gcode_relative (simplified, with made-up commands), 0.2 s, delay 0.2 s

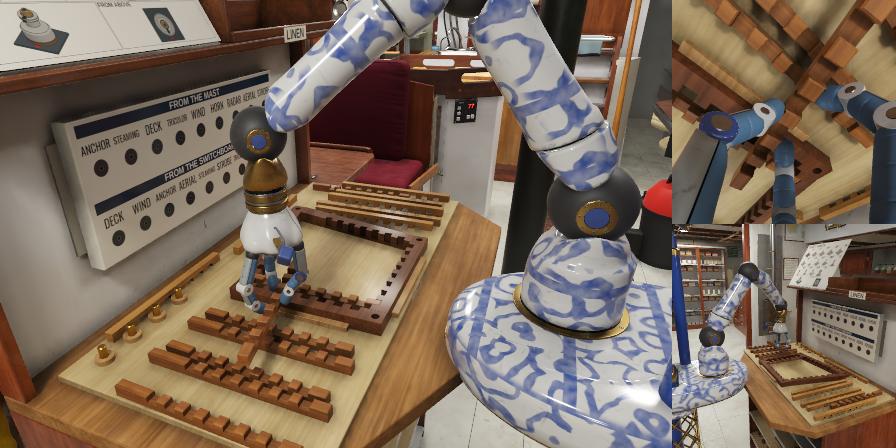R 472 158 79, -3 -1 -100, 98 22 -3, 36, tips 0 -8 148, 29 19 145, -30 18 147. Base. Camera 143 676 487, 37 -83 -43, -92 -39 -2

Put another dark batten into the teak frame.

G91 G1 X1.2 Y-25.3 Z-0.7 A-0.3 B0.0 C15.2 S20.9
